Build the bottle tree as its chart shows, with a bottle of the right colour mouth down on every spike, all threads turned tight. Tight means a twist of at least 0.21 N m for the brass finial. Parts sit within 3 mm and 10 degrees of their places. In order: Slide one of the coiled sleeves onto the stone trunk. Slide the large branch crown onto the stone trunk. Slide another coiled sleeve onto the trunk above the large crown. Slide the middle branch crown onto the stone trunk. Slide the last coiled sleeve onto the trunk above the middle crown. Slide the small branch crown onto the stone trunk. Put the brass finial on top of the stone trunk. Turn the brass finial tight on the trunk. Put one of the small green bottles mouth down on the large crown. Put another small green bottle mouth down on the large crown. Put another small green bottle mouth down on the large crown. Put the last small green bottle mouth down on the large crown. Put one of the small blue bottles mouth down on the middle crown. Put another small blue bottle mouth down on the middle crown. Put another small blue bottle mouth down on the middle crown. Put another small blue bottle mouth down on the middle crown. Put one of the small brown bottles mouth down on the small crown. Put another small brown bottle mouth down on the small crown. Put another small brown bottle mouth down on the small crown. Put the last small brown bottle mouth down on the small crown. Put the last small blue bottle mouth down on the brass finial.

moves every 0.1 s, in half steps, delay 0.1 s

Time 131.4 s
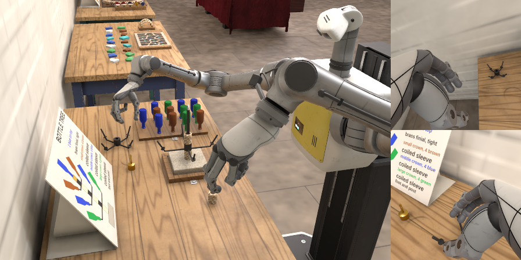C529 R436671589521589459411500454043t514521634i526581636m507580635r489544571e527656645 L517610406489598514578500562043t514479634i526420636m507420635r489456571e619582378

R428518554500532500500
R457510532500520502500
R488502510i500499500
hold
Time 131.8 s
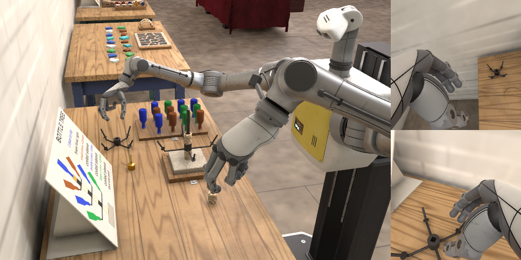C529 R419676601512588453403501476043t514521634i526581636m507580635r489544571e522654641 L517610406489598514578500562043t514479634i526420636m507420635r489456571e619582378

hold
hold
hold
R500500498
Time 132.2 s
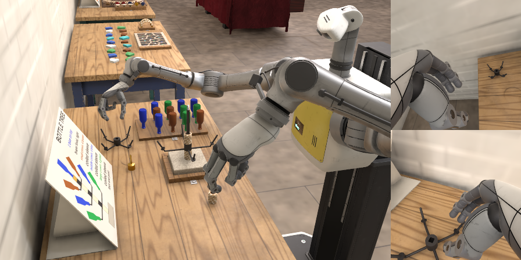C529 R419676601511588454403500477042t514521634i526580636m507580635r489544571e522655641 L517610406489598514578500562043t514479634i526420636m507420635r489456571e619582378

R500500498
hold
hold
R509534482
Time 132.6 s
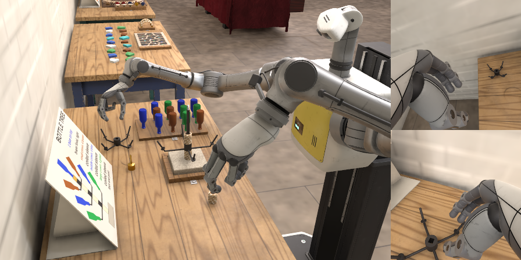C529 R419676601511588454403500477042t514521634i526580636m507580635r489544571e522655641 L517610406489598514578500562043t514479634i526420636m507420635r489456571e619582378

R514568465t500502500i500497500m500498500
R513580457t501505500i500494500m500495500
R511574459t501505500i500494500m500495500
R509556470t501505500i500493500m500495500
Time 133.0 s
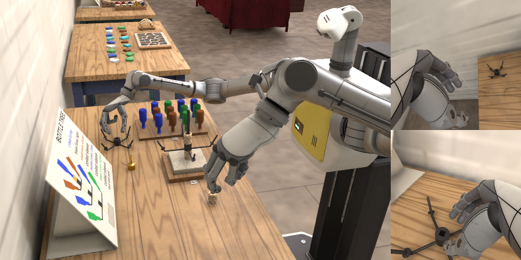C529 R421690593511588454403500477035t514524634i526576636m507577635r489544571e525662639 L517610406489598514578500562043t514479634i526420636m507420635r489456571e619582378

R507534482t501504500i500493500m500495500
R505514493t501504500i500493500m500495500
R504502497t501504500i500493500m500495500
Rt500499500i500493500m500495500
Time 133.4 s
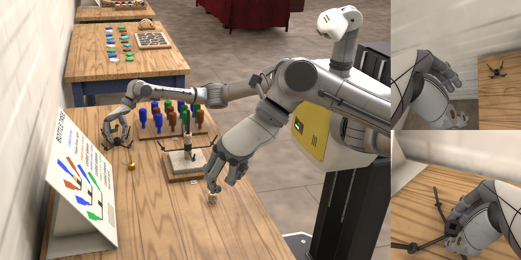C529 R422697590511588454403500477024t515528634i526568636m507570635r489544571e526667637 L517610406489598514578500562043t514479634i526420636m507420635r489456571e619582378

Rt500499500i499498499m500495500
Rt500502500i499496499m500499500
Rt501509498i499495498m500499499r500500499
Rt501514497i499493498m500498498r500500497
Rt502515497i499492498m500496498
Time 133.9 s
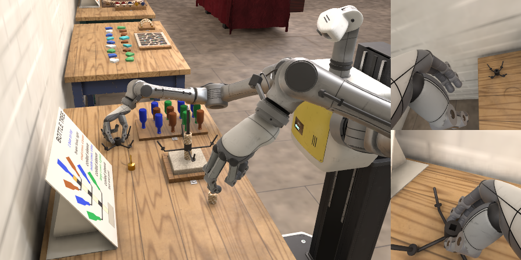C529 R422697590511588454403500477022t515528635i526565636m507567635r489544571e526667637 L517610406489598514578500562043t514479634i526420636m507420635r489456571e619582378

Rt501514497r500500497
Rt501513497r500500497
R502492500t501509498i498493498m500498499r500500497
R508462497500494500500t501509498r500500497
